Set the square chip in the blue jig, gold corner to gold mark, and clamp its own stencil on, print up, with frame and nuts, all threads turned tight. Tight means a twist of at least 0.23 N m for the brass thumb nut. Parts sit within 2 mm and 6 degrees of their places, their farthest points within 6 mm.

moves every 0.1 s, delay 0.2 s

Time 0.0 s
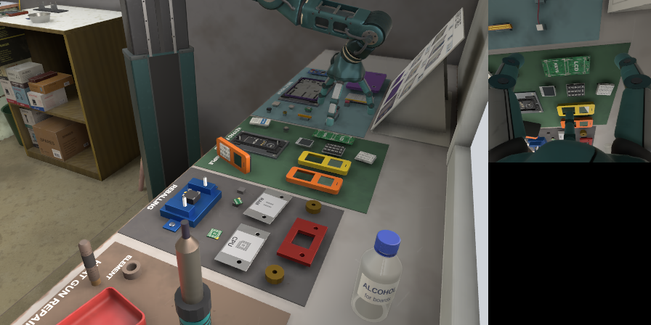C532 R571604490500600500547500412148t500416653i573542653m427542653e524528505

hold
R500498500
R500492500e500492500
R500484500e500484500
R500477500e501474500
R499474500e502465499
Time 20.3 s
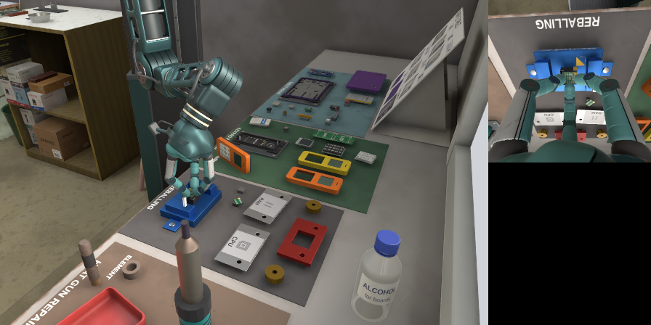C532 R476615413498600500586502551011t500483653i516509652m494503651e451569472

R500500500499499500500
R499500501499498498500
R499499501499496496500
R499500500499495497500
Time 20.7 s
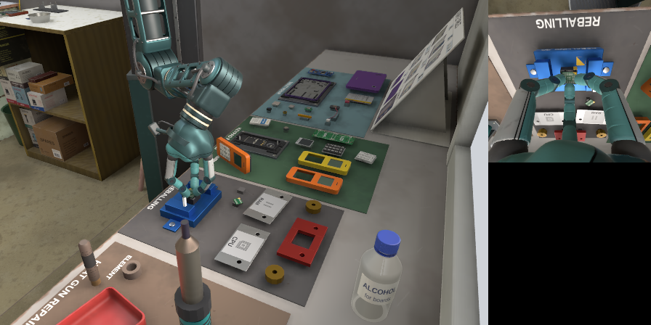C532 R476615413499600499585501552011t500483653i516509653m494503651e450569473

R500501500499495499500
R500501500
R500501500
hold
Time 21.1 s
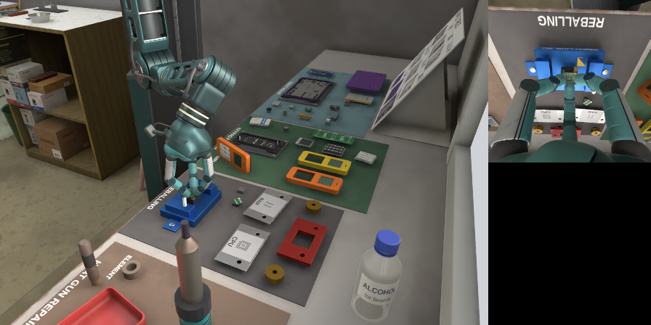C532 R476615413502600498582500557011t500483653i516509653m494503651e449569475

R500501500
hold
hold
Rt500501499m499501500
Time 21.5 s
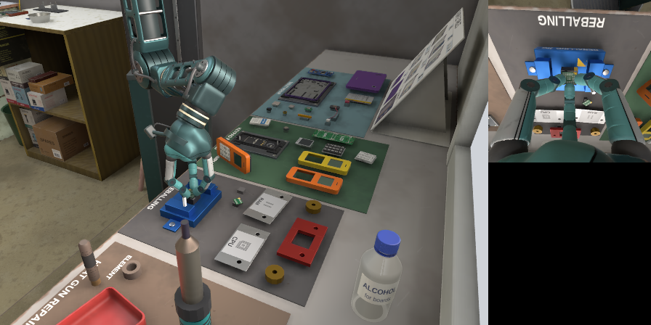C532 R476616413502600498582500557011t500484653i516509653m494503651e449569475

Rt500499499i500500499m495503501
Rt500497500i502501500m490506502
Rt500496500m489506501
hold
hold
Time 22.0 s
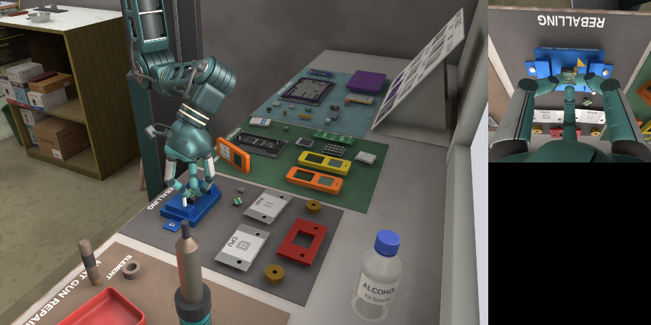C532 R476616413502600498582500557019t500481652i517510652m486508652e449569475

hold
Ri501501500
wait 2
R500496500
R500491500t500498500i502501500m497502500
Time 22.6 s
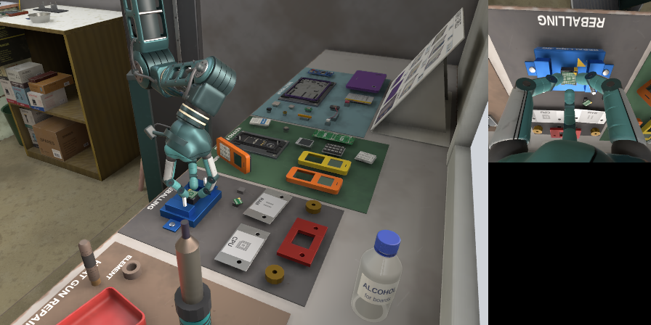C532 R476616413502600498582500557024t500479652i518510652m483510652e449569475

R500484500501500500500
R500481500502500501500t500498500
R500482500
R500487500
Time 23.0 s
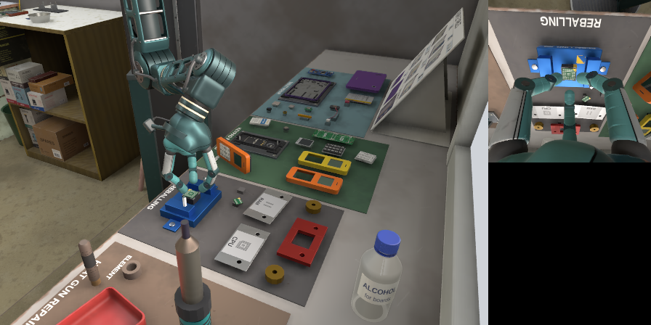C532 R476610413502600499582499557029t500477652i520511652m480512652e450569474

R500493500
hold
R500500500
hold
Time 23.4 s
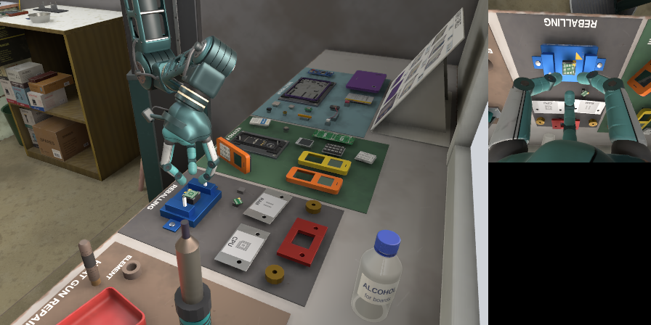C532 R476606413501600499582499557030t500477652i520511652m480512652e451569473

hold
R501495498501500501500
R504491494t500497500i503502500m498501500
R514493482t500491500i508504500m493504500
R524499470500501500500t500486500i512507500m488507500
R530501463t500483500i515509500m485509500
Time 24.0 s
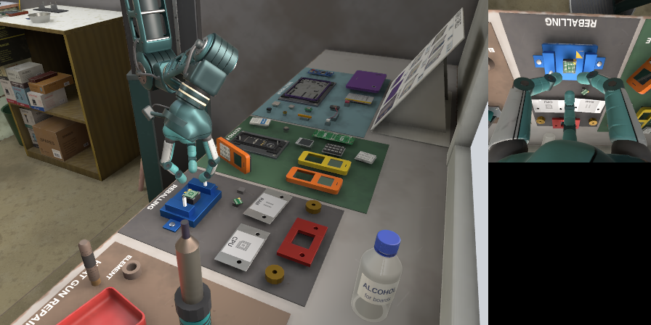C532 R477604411500600500582500557032t500475652i521512652m479512652e454568468

R532501460t500483500i516509500m484509500
R532504460499501500500t500482500i516510500m484509500
R530509463t500488500
R525519469500501500500m493504500
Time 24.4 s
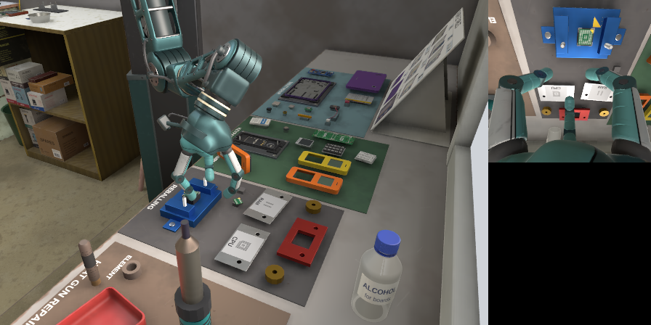C532 R489605395500600501583500556071t500455653i538522653m462522652e466563453

R518528477500501499500
R510527487499501499500
R504520495
R501511499
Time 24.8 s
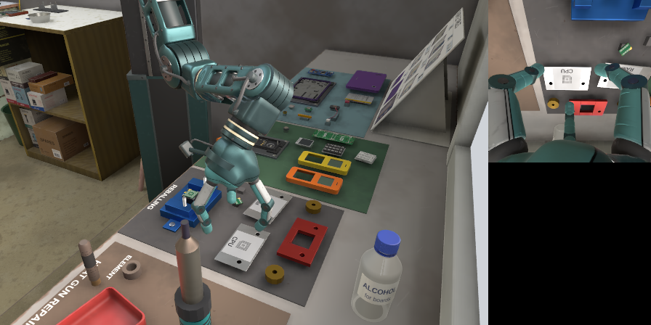C532 R499613383500600501584499555091t500446653i546527652m454527652e473557444

hold
R499500501
hold
hold
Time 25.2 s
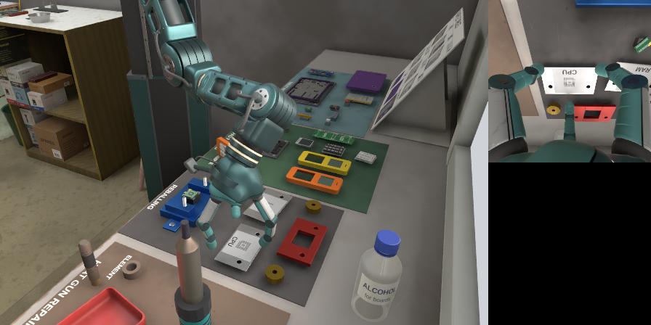C532 R499617382500600500584500555091t500446653i546527652m453527652e473557444

R500504500
R500508500
R500510500
R501510500
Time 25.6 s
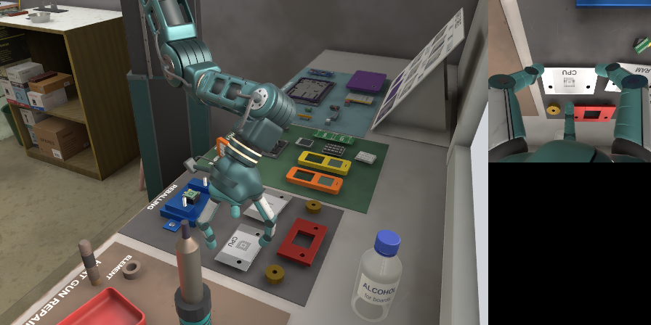C532 R499619382500600500584500555091t500446653i546527652m453527652e473557444

R500508500
R500505500
hold
R500501500
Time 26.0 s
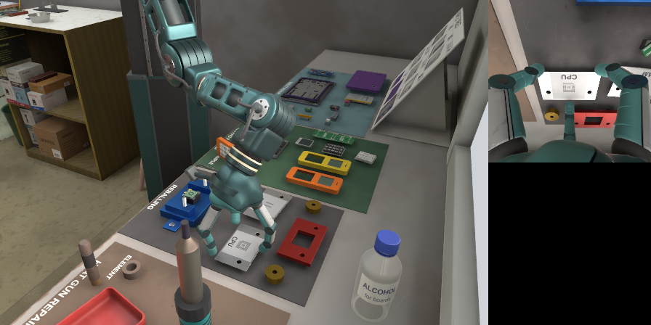C532 R499622382500600500584500555091t500446653i546527652m453527652e473556444

Rt500503500i498499500m503499500
Rt500508500i493496500m507496500
Rt500512500i490494500m510494500
Rt500503500i495497500m505497500
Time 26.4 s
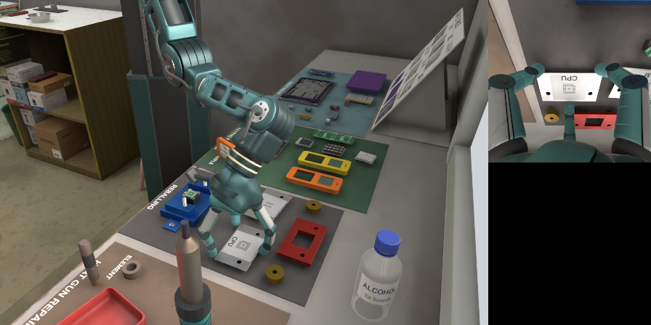C532 R499623382500600500584500555086t500449653i545526652m455526652e473556444

Rt500505499i492496499m508495499
Rt500506499i492496499m508495499
Rt500506499
hold
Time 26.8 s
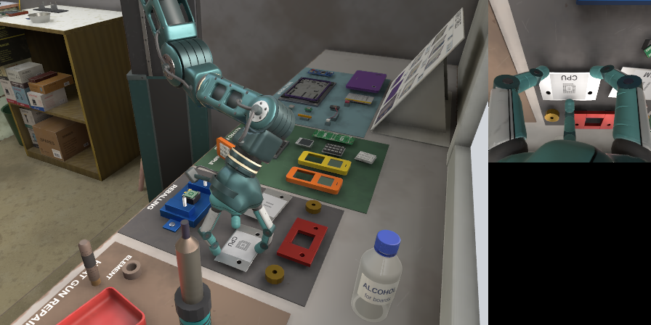C532 R499623382501600500584500555072t500456652i538522652m461523652e473556444

hold
R500495500
R500489500
R498479502
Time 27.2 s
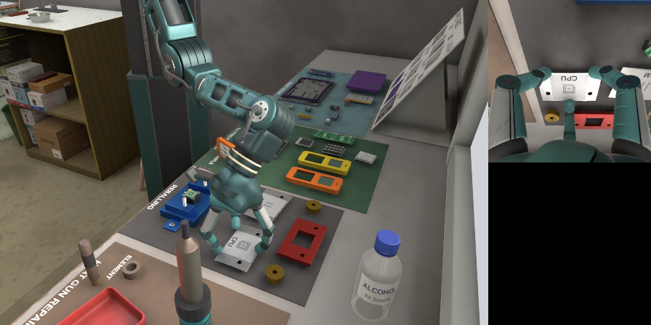C532 R499622382500600500584500555071t500458652i537522652m460523653e473557444

R494472507
R485471516
R476475526
R470484533500501499500
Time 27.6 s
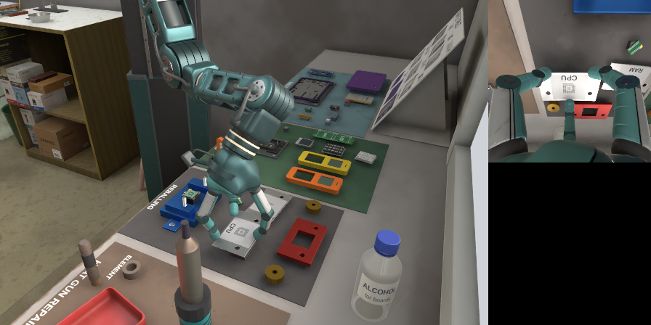C532 R497612385501600499584500555070t500458652i537521652m460523653e470559447

R467493537
R467498537500500500500
R467500537500500500500
R468501535500500499500
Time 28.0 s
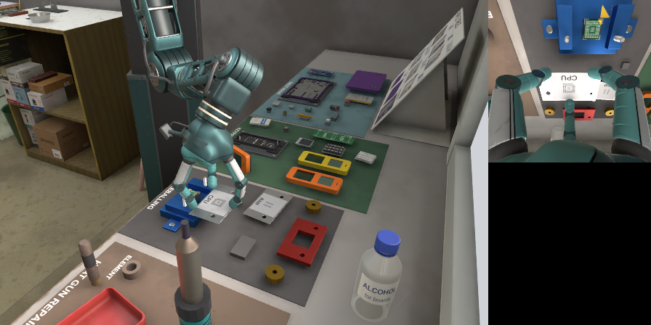C532 R484607401502600499584499554070t500458652i537521652m460523653e459566462

R470503533
R479504523500500500500
R488505513
R496504505
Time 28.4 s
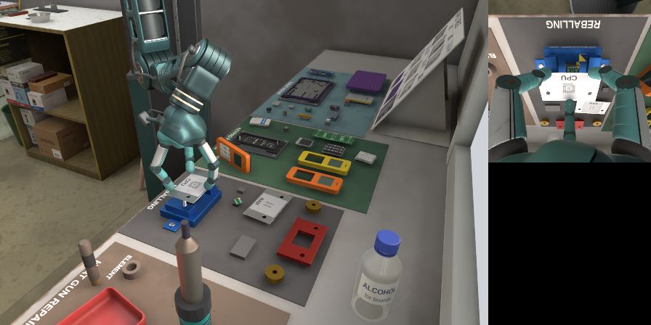C532 R472608414503600498584498554070t500458652i537521652m460523653e448569476

hold
hold
R500500500
hold
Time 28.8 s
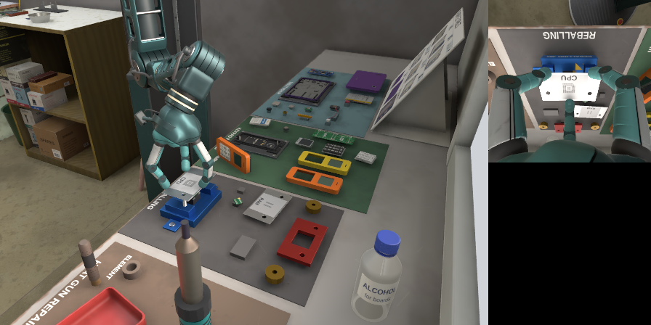C532 R471609415503600498584499554070t500458652i537521652m460523653e447569477

R500501500500500501500
R501503500500499502500
R501504500
R501505499
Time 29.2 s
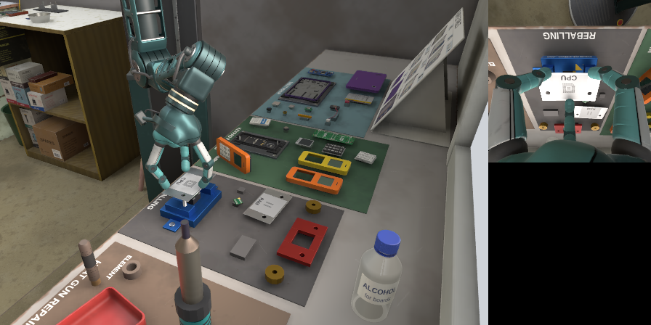C532 R471609415501600498584500555069t500458652i536521652m461523653e447569477

R500506500
R500506500
R500508500
R500510500
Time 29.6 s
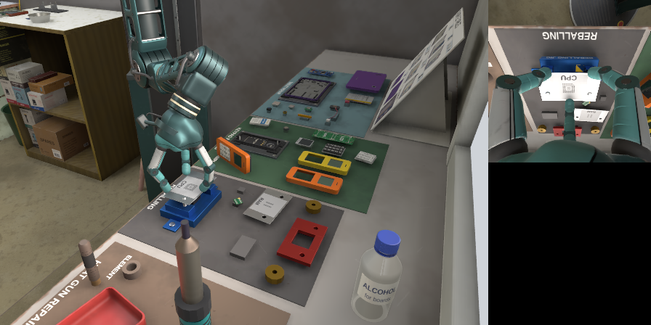C532 R471612415501600498584500555069t500459652i536521652m461523653e447569477

R500509500
R500507500
Rt500499500i499500499m504498499
Rt500494501i505503500m498501500
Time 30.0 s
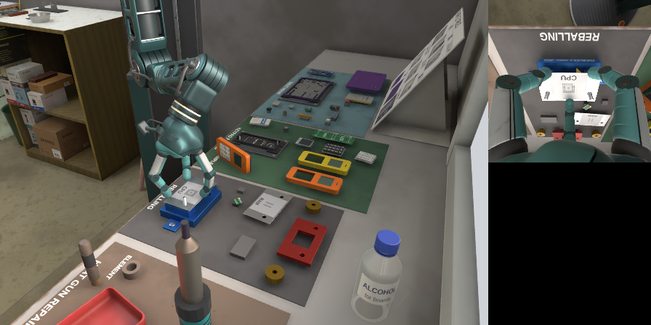C532 R471615415501600498584500555069t500459652i536521652m461522653e447569478

Rt500490501i508505501m495503500
Rt500490501i509505501m494504500
Rt500493500i507504500m494504500
Rt500498500i503502500m495503500
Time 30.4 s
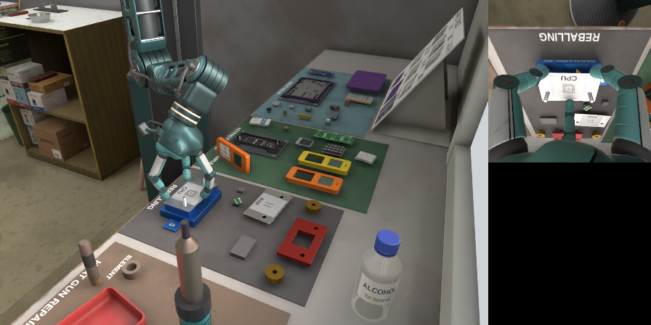C532 R471616415501600499584500555082t500450653i542524653m458524653e447569478

Ri501500500m499501500
hold
hold
R500493499501499500500
R503485498501497501500t500497500i503501500m498501500
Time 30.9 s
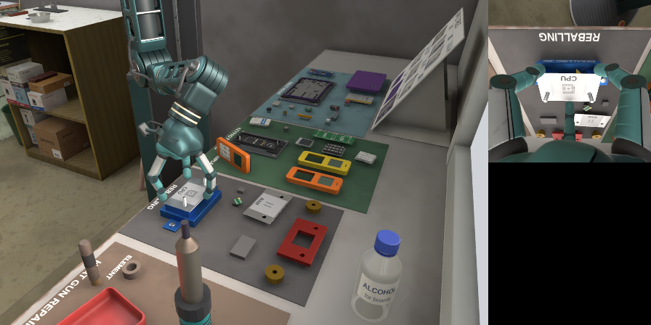C532 R471616415501600498584500555088t500448653i545526653m454526653e446569478

R514481492501491501500t500492500i507504500m493504500
R527482486501485501500
R538488480500482500500
R545494476500481500500
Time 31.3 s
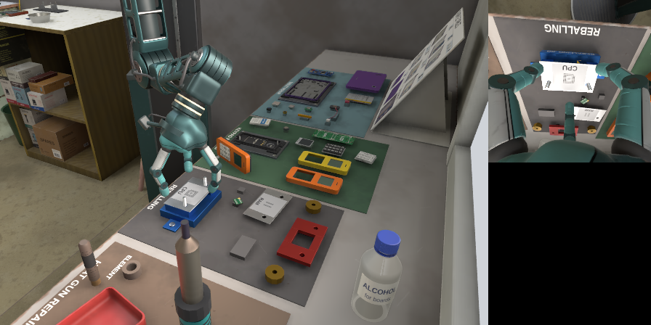C532 R477609412500600500576500565100t500442653i550529653m450529653e451569473

R548498475500481500500
R549499475500482499500
R548500475500482499500
R547500474500482499500
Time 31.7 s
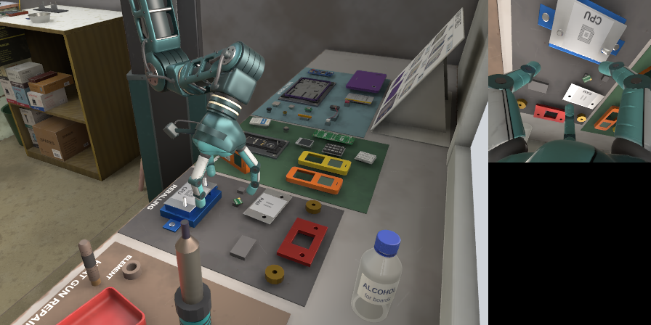C532 R496607401500600500555500583103t500440653i552530653m448530653e462566462

R547500474499482499500
R548500475499482499500
R547502476500482500500
R545505476500481499500
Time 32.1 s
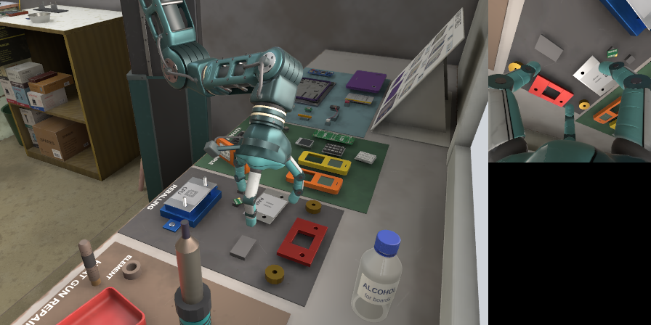C532 R516608390500600500531500595103t500440653i552530653m448530653e475559452

R539512479499481499500
R530519484499482499500
R517520491499487499500
R506517496500492499500
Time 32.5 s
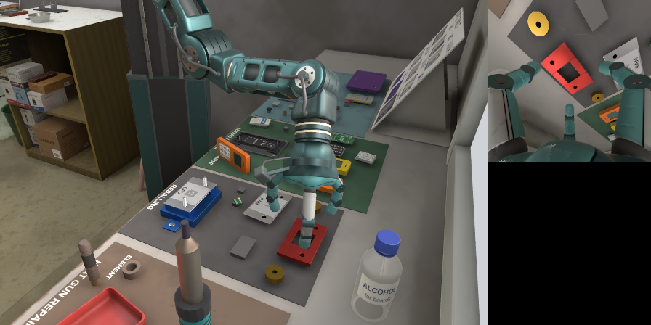C532 R533612381499600500504500600103t500440653i552530653m448530653e485550443

R500511499500496499500
hold
hold
hold
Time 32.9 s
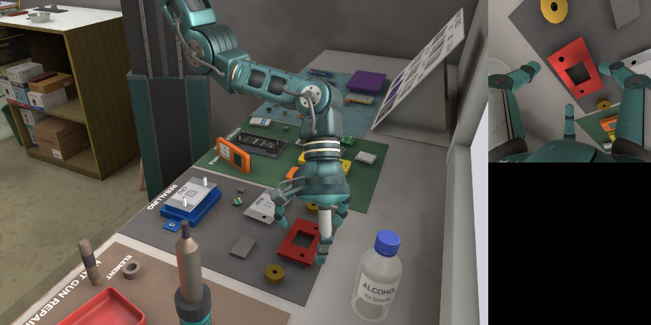C532 R535617380500600500496500600103t500440653i552530653m448530653e486549442

R499505502
R498510503
R498513503
R499513502
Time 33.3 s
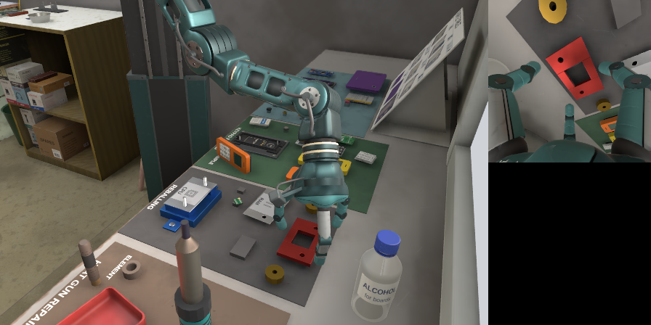C532 R534619381500600500497500600103t500440653i552530653m448530653e486550442

R500510501
R500507500
hold
hold
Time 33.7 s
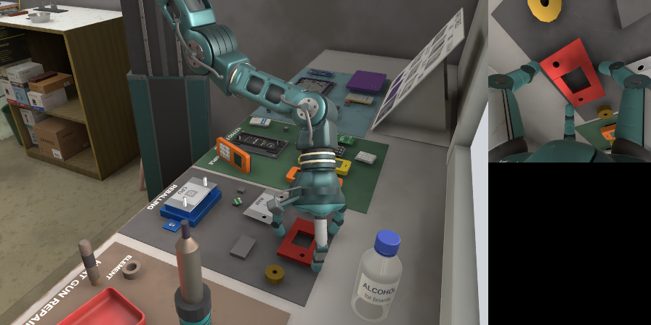C532 R534623381500600500496500600103t500440653i552530653m448530653e486549442

hold
Rt500506500i496497500m505497500
Rt500512500i491495500m509495500
Rt500506500i495497500m505497500
Ri497498500m503498500
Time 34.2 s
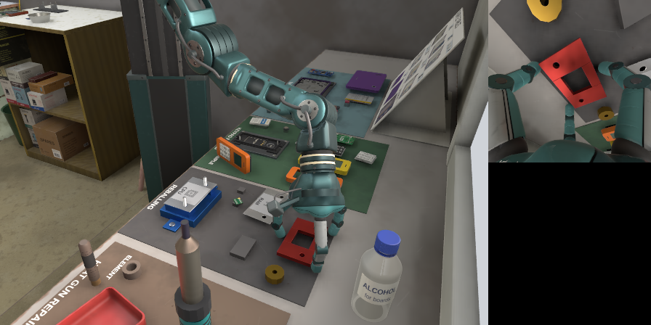C532 R534624381500600500497500600094t500445653i548528653m452528653e486549442

Rt500503499i493496499m506496499
Rt500505499i492495499m507496499
Rt500508499i489494499m510494499
Rt500509499i489493499
Ri488493499m509495499
Rm509495499
hold
R500497500
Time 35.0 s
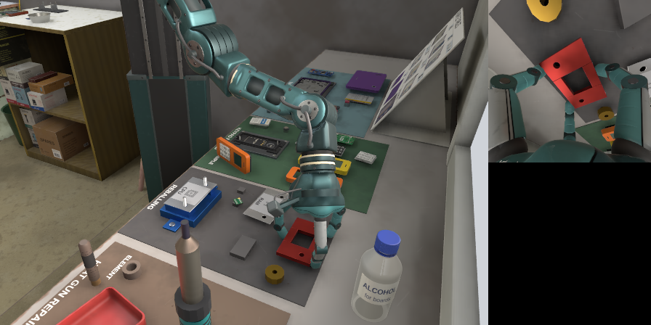C532 R534624381500600500497500600085t500451652i546526652m457525652e486549442

R500491500
R497482501
R490471505
R478468511
R465474518500499500500
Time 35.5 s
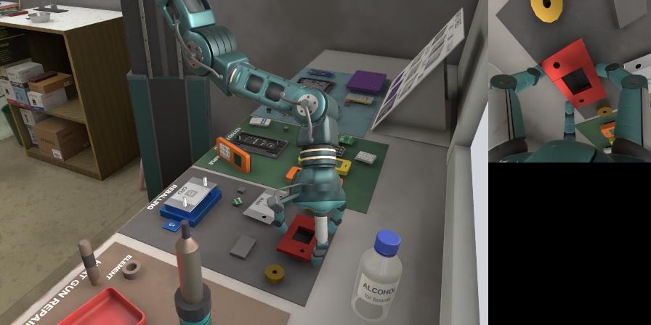C532 R533618381500600500497500600085t500451652i546526652m457525652e483552444

R455485523m509496499
R451494525m509497499
R451499526m509497499
R451500526m509497499
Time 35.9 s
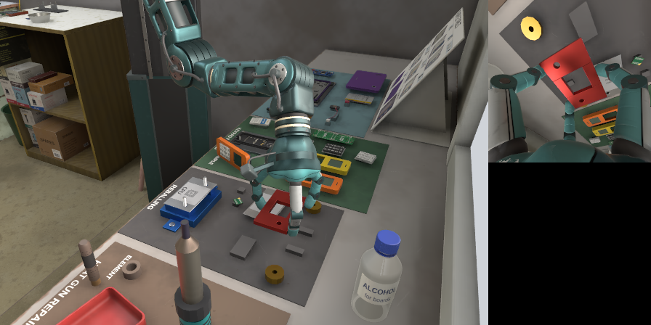C532 R518609389501600500496500600084t500451652i546526652m457525652e469562455

R451500525500499500500m509497499
R451500525m509497499
R451500525m509497499
R452500524m509497499
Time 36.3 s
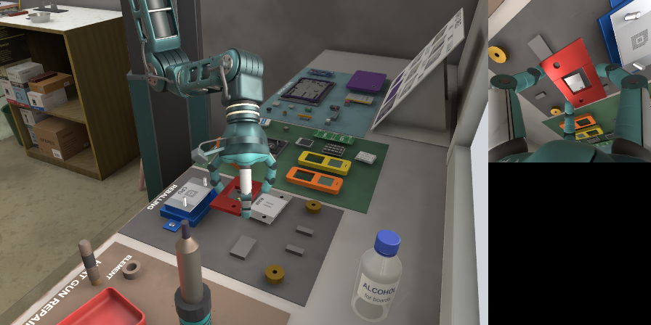C532 R498609401501600499495501600084t500451652i546526652m457525652e453568470

R461501520m509498499
R474503514m509498499
R486503507m509498499
Rm509498499
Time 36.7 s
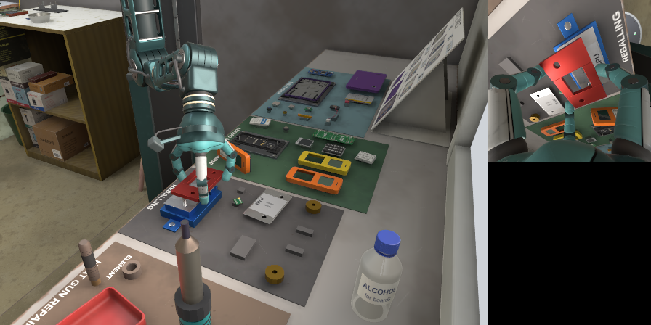C532 R480609411501600499495501600084t500451652i546526652m457525652e443569483

Rm509498499
Rt500506500m509498499
Rm509498499
R500500500501500500500m509498500
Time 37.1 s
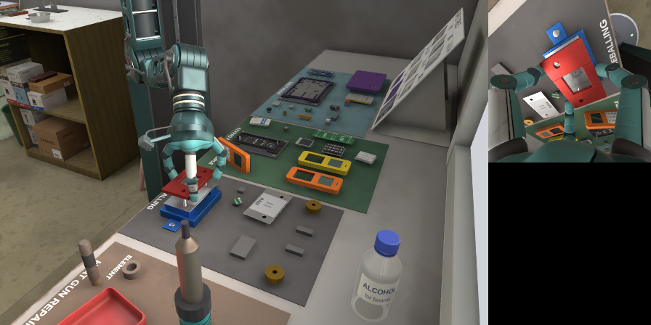C532 R477610412501600500495500600085t500451652i546526652m457525652e443569484

R500502500501500501500m509498499
R500504500m509498499
R500505500501500501500m509499499
R500505500m509499499
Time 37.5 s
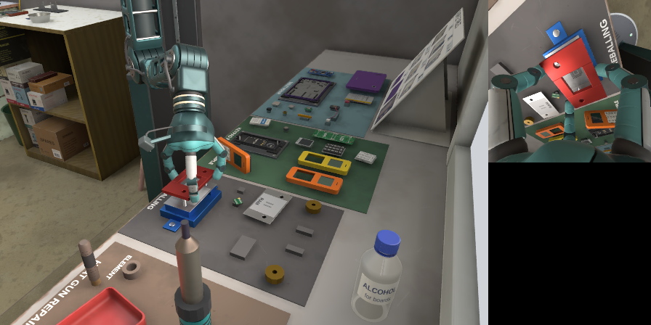C532 R477610412500600500495500600085t500451653i546526652m457525652e443569483

R500504500m509499499
R500506500m509499499
R500509500m509499499
R500510500m509499499
